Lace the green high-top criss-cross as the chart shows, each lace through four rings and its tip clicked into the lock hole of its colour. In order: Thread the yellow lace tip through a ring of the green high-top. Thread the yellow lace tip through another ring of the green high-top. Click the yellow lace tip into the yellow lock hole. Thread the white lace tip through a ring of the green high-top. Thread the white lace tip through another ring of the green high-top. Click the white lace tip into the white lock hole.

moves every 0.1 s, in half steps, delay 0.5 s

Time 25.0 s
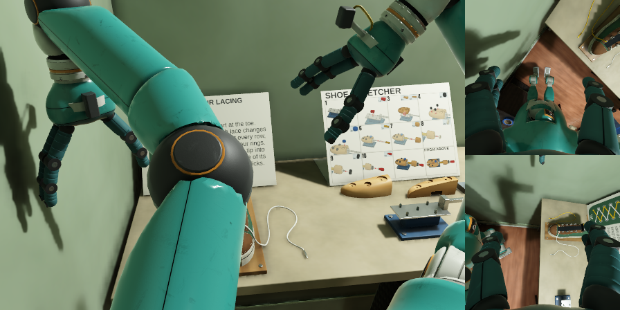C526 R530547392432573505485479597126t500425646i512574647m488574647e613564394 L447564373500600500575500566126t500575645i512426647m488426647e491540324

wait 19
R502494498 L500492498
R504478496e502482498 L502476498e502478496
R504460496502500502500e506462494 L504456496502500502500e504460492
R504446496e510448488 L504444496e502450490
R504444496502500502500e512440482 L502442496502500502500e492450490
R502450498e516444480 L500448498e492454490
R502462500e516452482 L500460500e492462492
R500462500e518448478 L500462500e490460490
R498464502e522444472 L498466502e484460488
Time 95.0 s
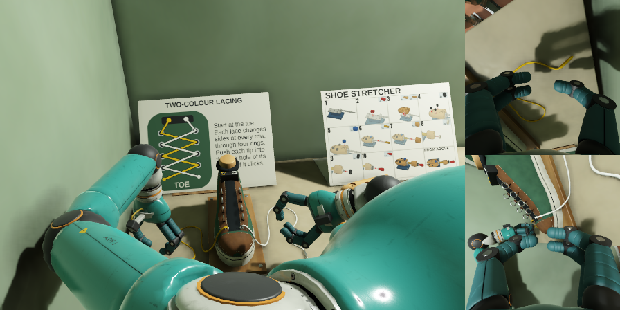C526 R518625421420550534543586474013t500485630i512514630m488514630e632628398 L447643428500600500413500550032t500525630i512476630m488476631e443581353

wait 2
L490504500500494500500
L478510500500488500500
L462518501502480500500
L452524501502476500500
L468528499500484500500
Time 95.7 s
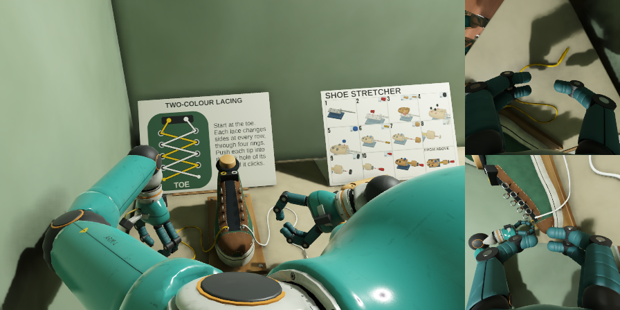C526 R518625421420550534543586474013t500485630i512514630m488514630e632628398 L447643428500600500421500562032t500525630i512476630m488476631e443581353

L490528500
L500522500
L500514500
L500508500
hold
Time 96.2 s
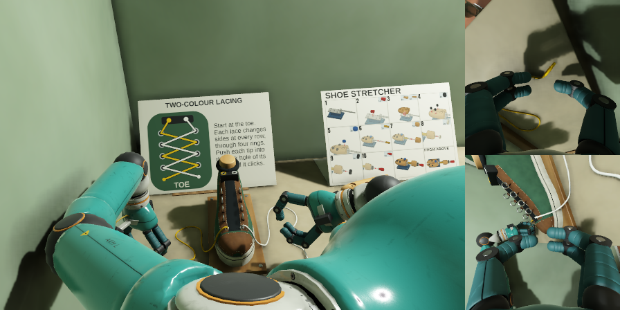C526 R518625421420550534543586474013t500485630i512514630m488514630e632628398 L438649428501600500413500548032t500525630i512476630m488476631e444583353

hold
Lm500499501
hold
hold
Lt500495501i500504501m500504501
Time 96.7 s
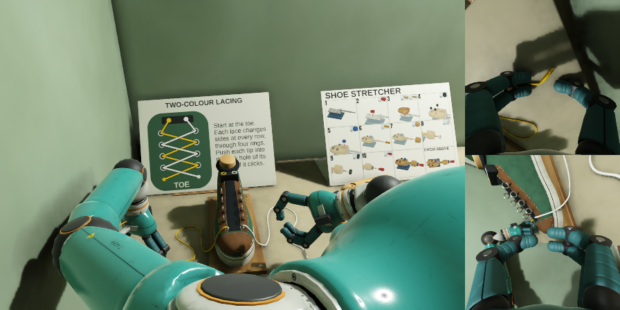C526 R518625421420550534543586474013t500485630i512514630m488514630e632628398 L438651428500600501412500548032t500525629i512476630m488477630e445584354

hold
Lt500496500i500505500m500504500
Lt500497500i500505500m500505500
Li500505500m500505500
hold
Lt500498501i500504501m500504501
Lt500497501i500504501m500504501
Lt500497501i500504501m500504501
Lt500496500i500505500m500504500
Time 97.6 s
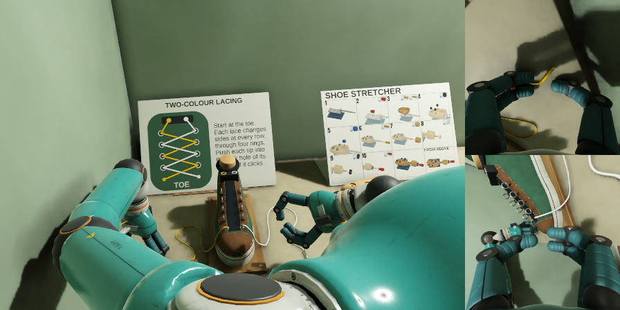C526 R518625421420550534543586474013t500485630i512514630m488514630e632628398 L438651428500600501412500548021t500520629i512482630m488482630e445584354

Lt500496500i500505500m500505500
Lt500496500i500505500
Lt500496501i500504501m500504501
Lt500496501i500504501m500504501
Lt500496501m500504501
